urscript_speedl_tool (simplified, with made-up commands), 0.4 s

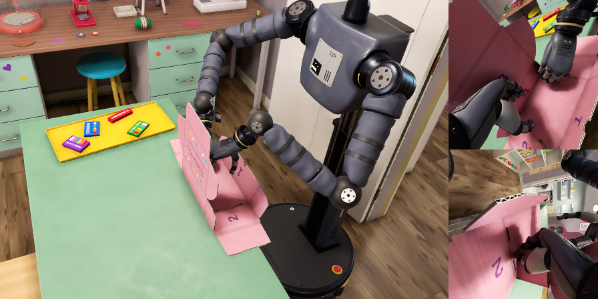R -20 983 1069, -45 77 -44, 70 0 -71, 0, tips 21 47 120, 20 60 125, 4 53 122, -12 54 122, -28 56 109. L 54 893 961, 2 100 -7, 99 -3 -12, 59, tips 15 -13 124, 21 -84 126, 4 -90 126, -12 -85 121, -28 -86 109. Base. Camera 1853, 5 64 76, 100 -7 0

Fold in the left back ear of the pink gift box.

right: speedl(in_tool([0.000, 0.000, 0.000, 0.00, 0.00, 0.00]), a=5)
right: rq_move(255)
right: set_thumb([0.000, 0.000, 0.000])
right: set_index([0.000, 0.000, 0.000])
right: set_middle([0.000, 0.000, 0.000])
right: set_ring([0.000, 0.000, 0.000])
right: set_little([0.000, 0.000, 0.000])
left: speedl(in_tool([-0.143, 0.112, 0.008, 0.26, 0.46, -0.19]), a=5)
left: rq_move(104)
left: set_thumb([-0.001, 0.030, 0.002])
left: set_index([0.001, -0.009, -0.002])
left: set_middle([0.000, 0.014, -0.002])
left: set_ring([0.000, 0.003, 0.000])
left: set_little([0.000, 0.000, 0.000])
set_base([0.000, 0.000, 0.002])
